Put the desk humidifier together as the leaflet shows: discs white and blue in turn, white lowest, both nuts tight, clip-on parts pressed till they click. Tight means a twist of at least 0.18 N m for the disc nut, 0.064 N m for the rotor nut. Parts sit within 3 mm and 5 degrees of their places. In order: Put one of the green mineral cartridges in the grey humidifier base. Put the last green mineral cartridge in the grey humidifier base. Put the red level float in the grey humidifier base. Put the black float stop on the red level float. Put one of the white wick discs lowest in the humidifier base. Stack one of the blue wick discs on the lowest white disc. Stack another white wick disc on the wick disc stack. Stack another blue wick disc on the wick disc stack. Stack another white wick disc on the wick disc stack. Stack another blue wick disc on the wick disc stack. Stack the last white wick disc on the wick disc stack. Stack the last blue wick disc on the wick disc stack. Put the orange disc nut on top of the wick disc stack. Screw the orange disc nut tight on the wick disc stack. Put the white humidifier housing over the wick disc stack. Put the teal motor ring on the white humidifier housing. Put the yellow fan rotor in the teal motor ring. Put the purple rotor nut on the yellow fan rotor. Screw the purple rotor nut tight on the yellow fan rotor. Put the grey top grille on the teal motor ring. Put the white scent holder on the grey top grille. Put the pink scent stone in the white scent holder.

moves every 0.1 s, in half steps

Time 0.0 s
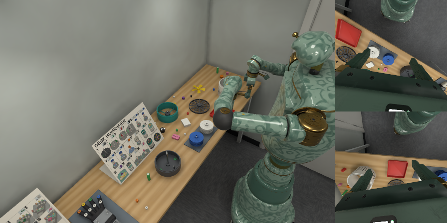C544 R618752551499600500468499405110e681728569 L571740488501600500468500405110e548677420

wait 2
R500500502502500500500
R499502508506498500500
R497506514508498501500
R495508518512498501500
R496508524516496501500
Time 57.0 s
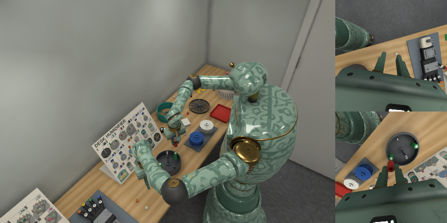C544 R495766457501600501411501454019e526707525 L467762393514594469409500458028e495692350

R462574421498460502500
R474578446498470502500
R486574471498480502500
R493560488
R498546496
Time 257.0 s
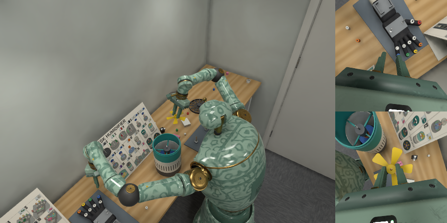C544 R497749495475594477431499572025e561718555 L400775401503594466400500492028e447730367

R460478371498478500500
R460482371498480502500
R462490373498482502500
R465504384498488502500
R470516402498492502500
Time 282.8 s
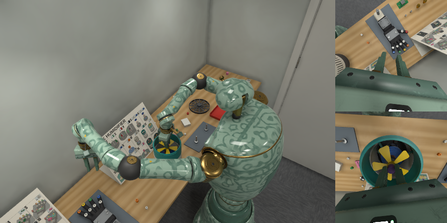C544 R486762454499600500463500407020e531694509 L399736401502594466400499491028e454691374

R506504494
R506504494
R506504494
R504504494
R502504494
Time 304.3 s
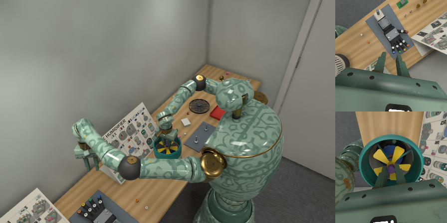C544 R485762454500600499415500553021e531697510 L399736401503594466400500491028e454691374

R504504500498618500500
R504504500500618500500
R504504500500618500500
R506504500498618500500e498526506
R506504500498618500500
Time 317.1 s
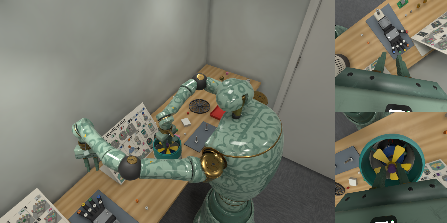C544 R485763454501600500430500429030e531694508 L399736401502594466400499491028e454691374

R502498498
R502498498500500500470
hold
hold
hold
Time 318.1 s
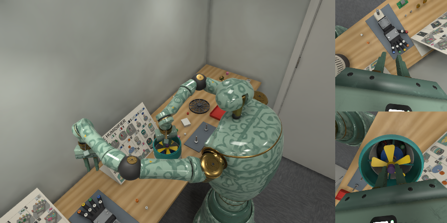C544 R485763454501600500401501483021e531695508 L399736401502594466400499491028e454691374

R504502500498606502500
R504502500498608502500
R502504500498606502500
R504504500498608500500
R504504500500608500500e498524506
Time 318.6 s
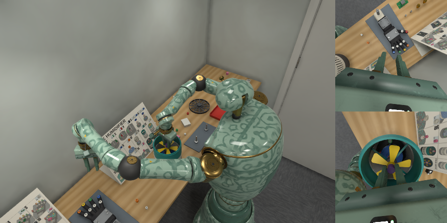C544 R485763454500600499433500574021e531697510 L399736401502594466400500491028e454691374

R504504500500606500500
R504504500498608500500
R506504500498608500500
R506504500498608500500
R506504498498608500500
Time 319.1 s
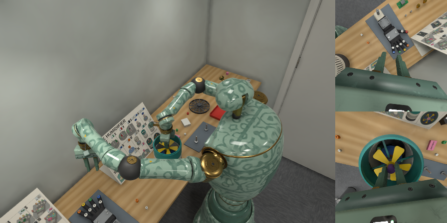C544 R485763454499600500526500597021e530702511 L399736401502594466400500491028e454691374

R506504498498606500500
R506504498498600500500
R504504498498564500500
hold
hold
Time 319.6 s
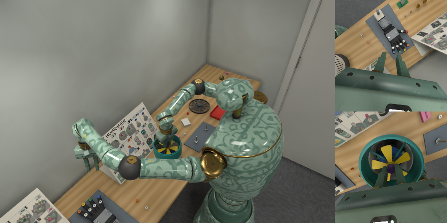C544 R485763454499600501575500567021e530705511 L399736401502594466400499491028e454691374

hold
R504506498498508500500
R504506498498522500500
R504506498498532500500
R504506498500536500500
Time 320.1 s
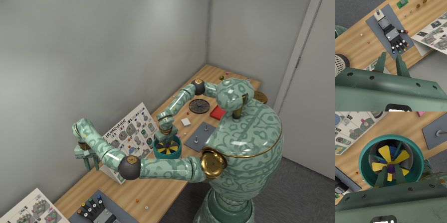C544 R485763454499600501585500552021e530705511 L399736401502594466400499491028e454691374

R504508498500536500500
R504508498498536500500
R506508498498536500500
R506506498498536500500
R506506498500536500500
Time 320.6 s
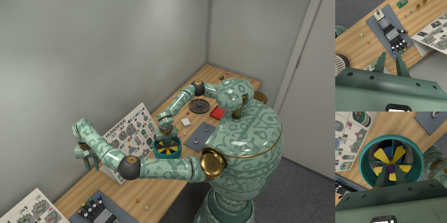C544 R485763454499600501598500521021e530707511 L399736401503594466400500491028e454691374

R504506498500536500500
R504508498498530500500
R504508498498520500500
R504506498500516500500
R502498500500498500500
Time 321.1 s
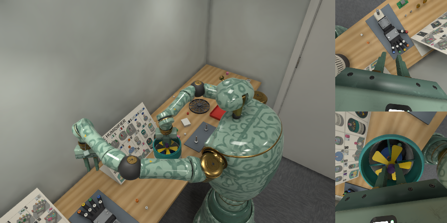C544 R485763454499600501600501501021e530709511 L399736401502594466400499491028e454691374

hold
hold
hold
hold
R498498500
R494498502
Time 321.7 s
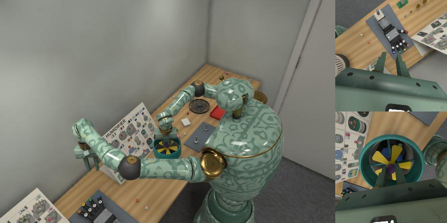C544 R485763454499600501600501504021e530708511 L399736401502594466400499491028e454691374

hold
hold
hold
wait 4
R502500500500500500515
R502500500500500500511
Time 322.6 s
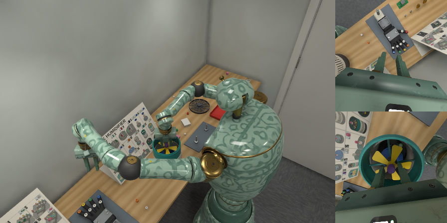C544 R484763455499600501600501504035e530708511 L399736401502594466400499491028e454691374

hold
hold
R500488500
R500470500
R507454510
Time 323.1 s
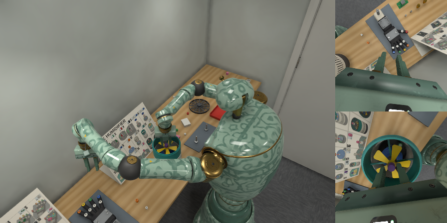C544 R484759455499600501600501504032e530706510 L399736401502594466400499491028e454691374

R514448529502500500500
R529454560
R543472591504498500500
R553490612506498500519
R555506620506498500500
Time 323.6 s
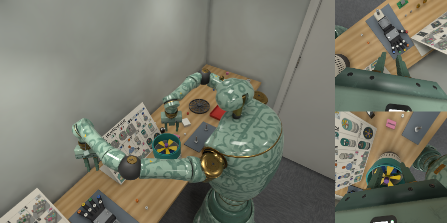C544 R492751473498600504600501505049e539699526 L399736401503594466400500491028e454691374

R557516622508498497500
R560522624508498497500
R558526624508496497500
R557532622510496499500
R557536622510498499500
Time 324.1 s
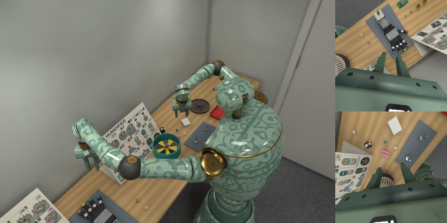C544 R509758509498599511600501508051e562700548 L399736401503594466400500491028e454691374

R557538622510498499500
R555538620510496499500
R555540618510496499500
R557544618510498499500
R555546616510498499500
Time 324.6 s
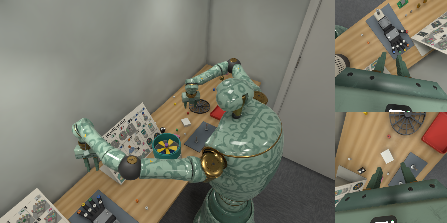C544 R523769540498598518599501510051e588704558 L399736401502594466400500491028e454691374

R555550616508498499500
R555552616508496499500
R555554614508498499500
R555558612508498499500
R550560604506498500500
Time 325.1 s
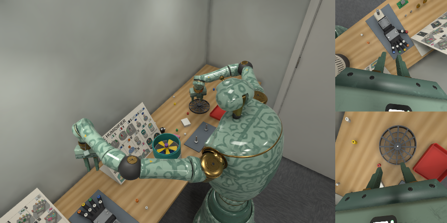C544 R537784571497597524599500513051e607711559 L399736401502594466400499491028e454691374

R545562593506498500500
R536556572
R521546543
R510532521
R503520508
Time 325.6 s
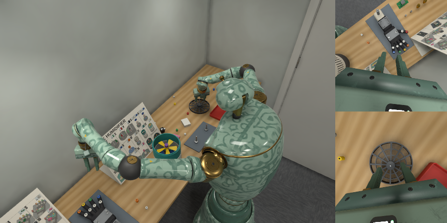C544 R543796584497597525599500513051e611717559 L399736401502594466400499491028e454691374

R502510502
hold
R500500498
R500500498
hold
hold
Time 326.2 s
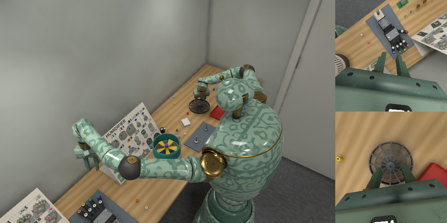C544 R543797584497597526599500513051e611718559 L399736401502594466400499491028e454691374

R496518498
R492536499
R494546498
R498546500
R500530500
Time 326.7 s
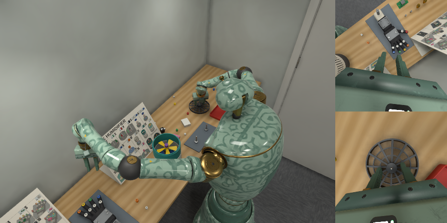C544 R542806584497597525599500513051e607722559 L399736401502594466400499491028e454691374

R500512498
hold
hold
R502500500500500500460
R502500500500500500460
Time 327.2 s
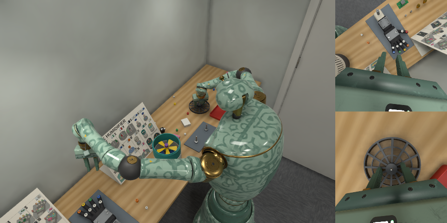C544 R542808584497597526599500513036e607723559 L399736401502594466400499491028e454691374

R502498500500500500460
R502498500500500500490
R500498500500500500490
R500498498500500500490
hold
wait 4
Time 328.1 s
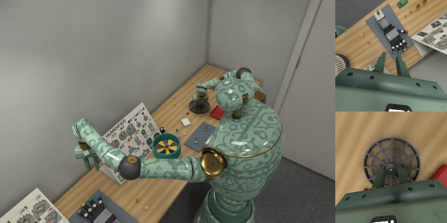C544 R542808584497597525599500513031e607723559 L399736401502594466400499491028e454691374

R500482500
R500460498500498500500e510478501
R495434486500494500500e510466503
R488416473500490500500
R478406452500484500500
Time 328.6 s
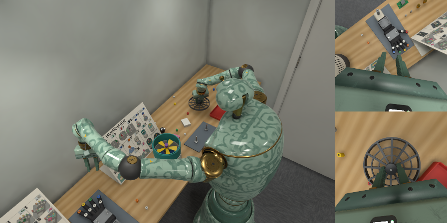C544 R540795581496597526598500517031e610717559 L399736401502594466400499491028e454691374

R467406432500482500500
R461412415500478498500
R457420407498476498500
R452428401498474500500
R452436397498472500500e454464500
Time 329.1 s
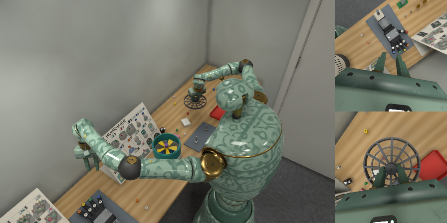C544 R530773559491597524593500537031e606708559 L399736401502594466400499491028e454691374

R452442391498470500500e442464496
R449444390500470500500e431466493
R449450388500470500500e423466488
R449454388498468500500
R449456386498468500500
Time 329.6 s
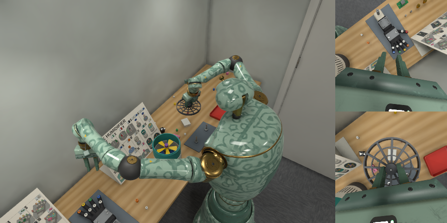C544 R518759531485597521579499562031e587699557 L399736401502594466400499491028e454691374

R449458384498468500500
R447462382498470500500
R449466382498470500500
R449468382500470502500
R449470382500472502500
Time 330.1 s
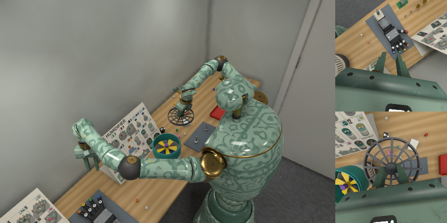C544 R504750500480597516559499581031e563692546 L399736401502594466400499491028e454691374

R449474382498474500500
R449478382498476500500
R449484380498478502500
R451488379498480502500
R456496393498486502500
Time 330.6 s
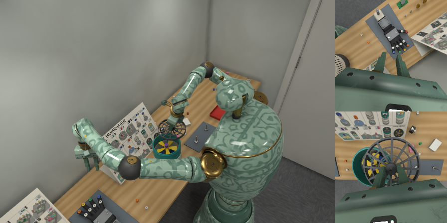C544 R492745472478597512542499591031e541688524 L399736401502594466400499491028e454691374

R461506409498492502500
R473516436498496502500
R483522461
R493518485
R500510496
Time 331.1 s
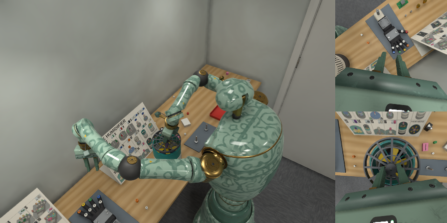C544 R484748454477597510537499593031e533691511 L399736401502594466400499491028e454691374

R502506500
hold
hold
R500500500
hold
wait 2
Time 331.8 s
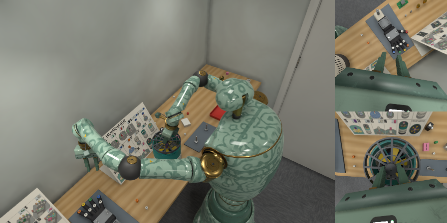C544 R484750454476597509537500593031e533691512 L399736401502594466400499491028e454691374

R498510500
R496520502502500500500
R498518502
hold
R502502500
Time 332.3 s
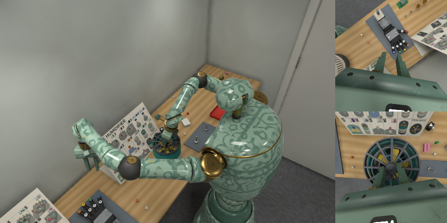C544 R483753455477597510537499593031e532693511 L399736401502594466400499491028e454691374

hold
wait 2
R502500500
R502504500
R502508500
R502508500
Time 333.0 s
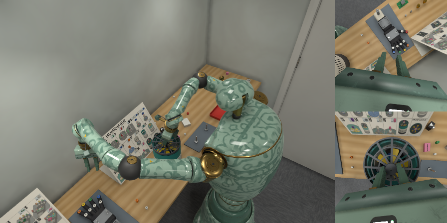C544 R484754455477597510537499593031e532694511 L399736401502594466400499491028e454691374

R502508500
R500508500
R500506500
hold
R500500500
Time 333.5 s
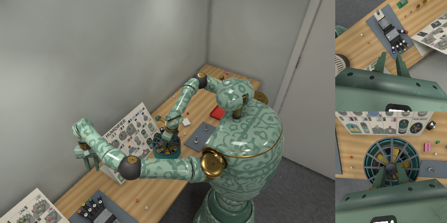C544 R484755455477597510537499593031e532695511 L400736401502594466400499491028e454691374

hold
hold
hold
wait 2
R502500500500500500515
R502500500500500500510
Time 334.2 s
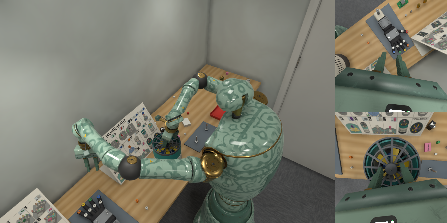C544 R484756455477597510537499593046e532695511 L399736401502594466400499491028e454691374

hold
hold
hold
R500486500
R500468500
R509452507
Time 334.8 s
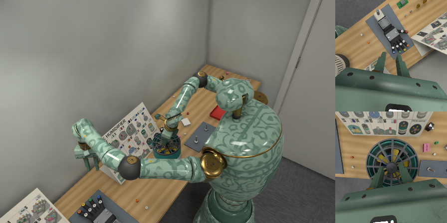C544 R483753455477597510537499593041e532693511 L399736401502594466400499491028e454691374

R522440520
R543440543498500500500
R567448569
R578460582
R576472580
